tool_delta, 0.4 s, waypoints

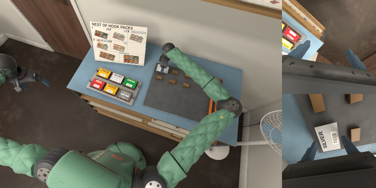R 196 946 619, 0 100 0, -30 0 -95, 74. L -570 709 332, 0 100 0, -98 0 -17, 110. Base. Camera 1000, 2 93 37, 100 -2 0

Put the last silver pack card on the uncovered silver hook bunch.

R500501516501501500500 B500500500
